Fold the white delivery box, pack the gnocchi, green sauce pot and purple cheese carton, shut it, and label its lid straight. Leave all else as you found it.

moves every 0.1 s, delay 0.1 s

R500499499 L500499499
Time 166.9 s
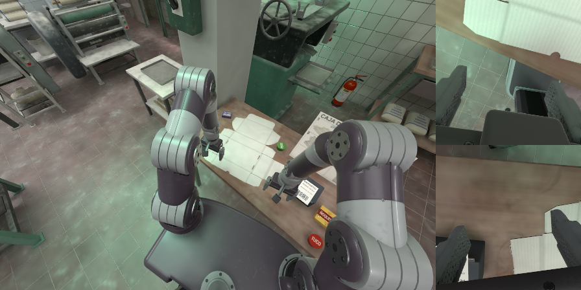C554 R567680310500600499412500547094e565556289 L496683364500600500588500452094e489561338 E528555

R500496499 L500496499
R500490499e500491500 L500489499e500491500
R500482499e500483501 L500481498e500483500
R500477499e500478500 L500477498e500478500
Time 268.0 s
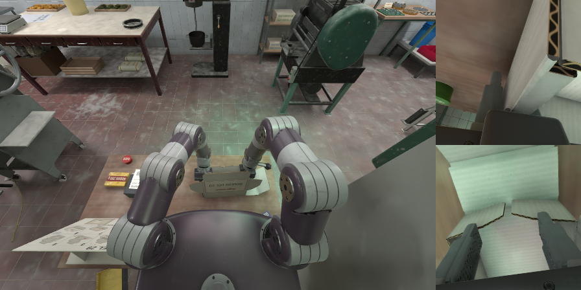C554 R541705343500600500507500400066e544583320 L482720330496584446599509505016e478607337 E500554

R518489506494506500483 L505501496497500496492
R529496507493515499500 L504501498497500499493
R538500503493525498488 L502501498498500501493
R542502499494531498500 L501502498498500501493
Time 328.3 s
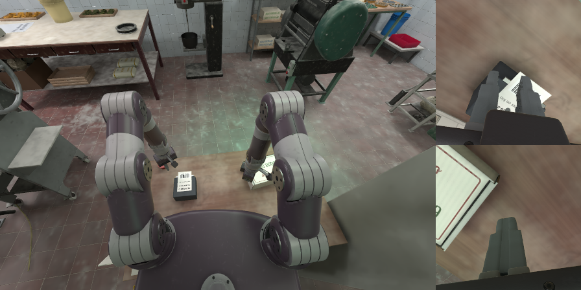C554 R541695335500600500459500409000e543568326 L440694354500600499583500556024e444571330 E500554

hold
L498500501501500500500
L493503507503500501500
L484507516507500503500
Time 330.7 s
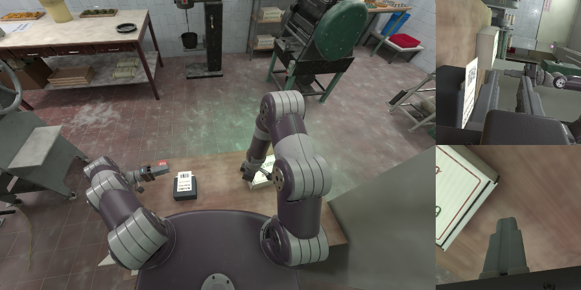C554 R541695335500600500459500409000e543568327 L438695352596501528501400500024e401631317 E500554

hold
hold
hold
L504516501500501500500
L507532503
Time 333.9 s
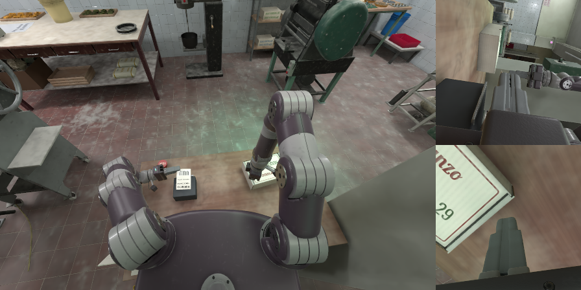C554 R548695337500600500475500403000e549569327 L451701356597500526500400500000e409637322 E500554

R519500505500487500500e516502498 L505471494
R520499505500488500500e516502497 L523477485500500499500
R520499506500488500500 L544485475500499499500
R520500506500487500500 L555488471500498500500
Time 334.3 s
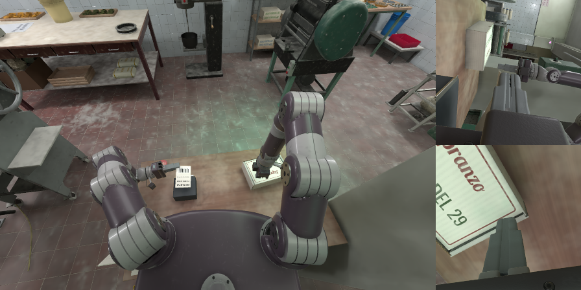C554 R557696340500600500495500400000e556570327 L455690353596500526500400500000e409623325 E500554

R521501505500487500500 L557489471
R520500505501488500500 L555490473500499500500
R519500505501488500500 L555491476500498500500
R519500505500487500500 L555495487
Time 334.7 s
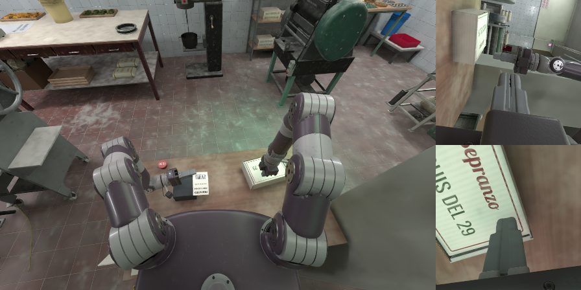C554 R566696343500600500516500401000e564571327 L481685340595500530500400500000e424616332 E500554

R519500505500487499500 L556501500500498499500
R519500505500488499500 L556507513500497499500
R519500505500488500500 L556510522501497500500
R519500505500487500500 L556511525501497500500
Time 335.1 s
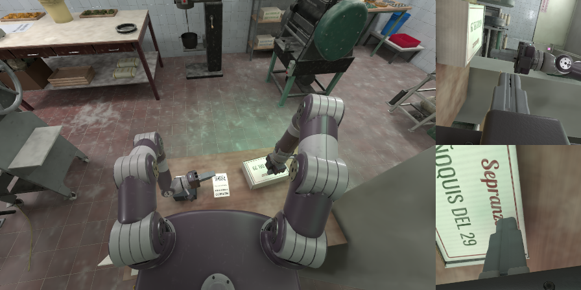C554 R573697345500600500533500405000e568572327 L502685341595500533500400500000e445619337 E500554

R519500505501487500500 L556511525500497500500
R519500504501487500500 L556511526500497499500
R518500504500488499500 L555511526500496500500
R518500505500488499500 L555511525500496500500
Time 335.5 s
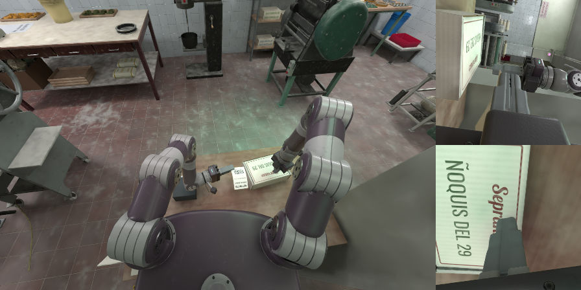C554 R582697348499600500553500415000e575574326 L530691354593500536500400500000e479624335 E500554

R518500505500487500500 L555511526500496500500
R517500505500487500500 L555510526500496500500
R516499505500489499500 L551509524
R510499502500493499500 L531505514500498500500
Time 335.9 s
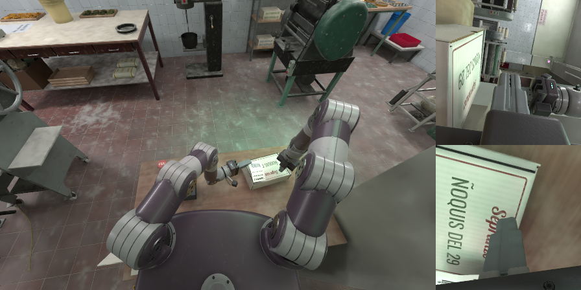C554 R590698351499600500568500427000e579576325 L554696365592499540500400499000e494631328 E500554

L510501504
hold
hold
hold
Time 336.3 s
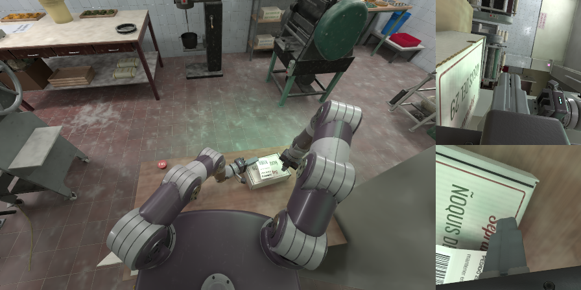C554 R592698351500600500571500430000e580576325 L559698367591500541500400499000e495632327 E500554

hold
R492500498500497500500 L498504500
R483501497500494500500 L496508500
R474502496499490500500 L496508500
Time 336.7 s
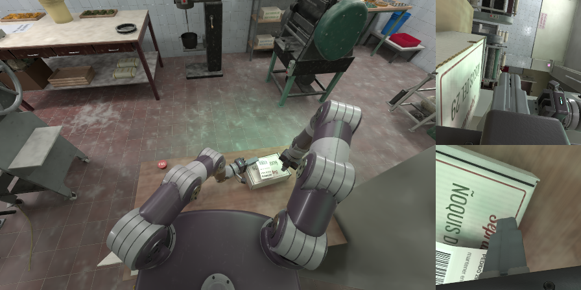C554 R590698351500600500572500431000e579576326 L559698368591500542500400499000e495633327 E500554

R468504495499488500500 L498506499
R466507494499488500500 L499503499
R469510495499489500500
R474516495499492500500
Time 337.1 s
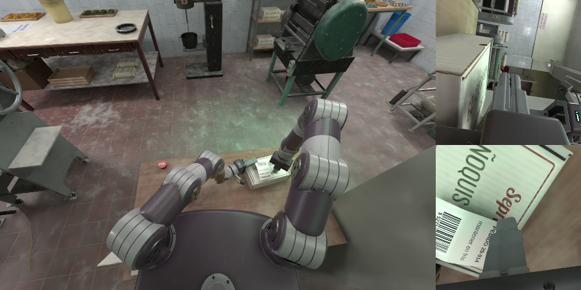C554 R578700349500600498582499443000e571577328 L559702368591500541500400499000e494636326 E500554

R479521494500496500500
R487518496 L500499498
R495512498 L500500497
R499507498 L500499497
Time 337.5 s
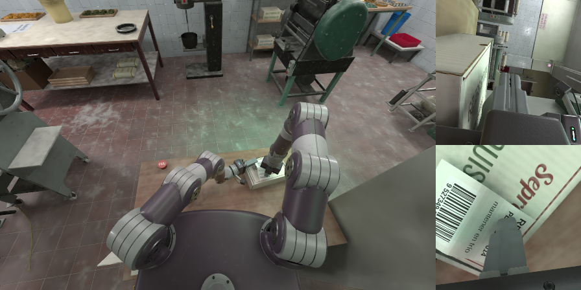C554 R570708348501600498587498450000e566583332 L559702367591500541500400500000e495636326 E500554

R499506498
R499506498 L501498499
R500506498 L501498500500499500514
hold
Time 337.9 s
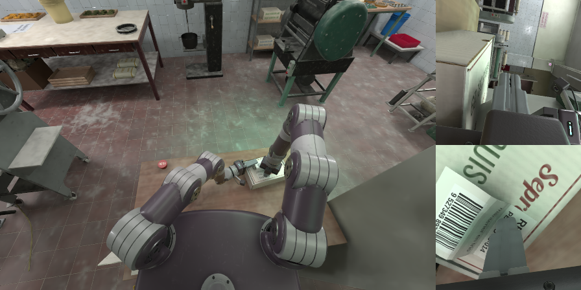C554 R570709349501600498587498450000e566585333 L559702367591500541500400500000e495637326 E500554

hold
hold
hold
hold
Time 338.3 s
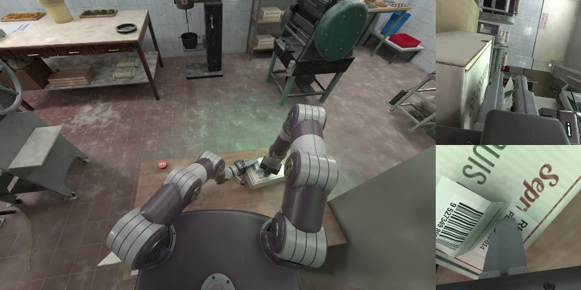C554 R570710349501600498587498450000e566585333 L559702367591500541500400500014e495636326 E500554

R500505498 L497500498
L492500496500500500503
L487500494
L481500491
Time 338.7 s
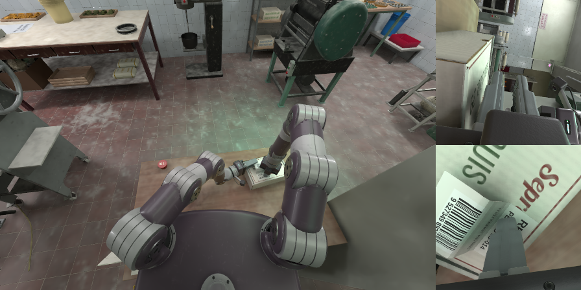C554 R570710349501600498587498450000e566585333 L558702366591500542500400500017e495636326 E500554

L476497489
R500504498 L473496485500500499523
R499498499 L476490479
R499491502500500500524 L480486472500500500540
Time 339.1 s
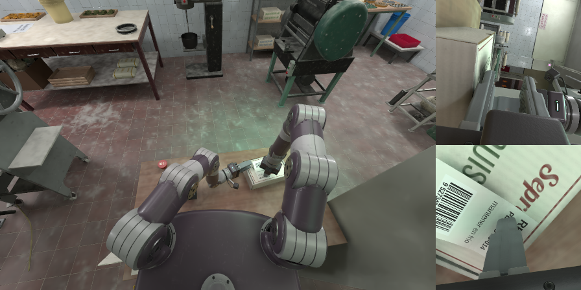C554 R570710349501600498587498450000e566585333 L547701360591500542500400500040e490632329 E500554

R496487512 L481485469501500500540
R493489519 L483486471501500499520
R495494515 L489491482
L496496493
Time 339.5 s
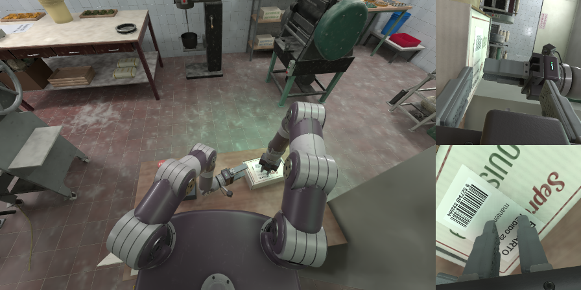C554 R568706353501600498587498450024e564582333 L539696349591500542500400500089e488627329 E500554

R499499501
hold
hold
hold
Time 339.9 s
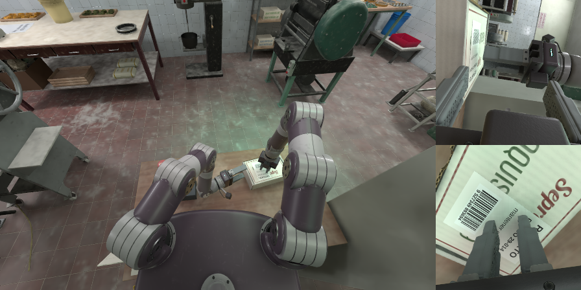C554 R568706355501600498587498450024e563583333 L538695348591500542500400500090e488627329 E500554

hold
hold
L499500500
L498500499
hold
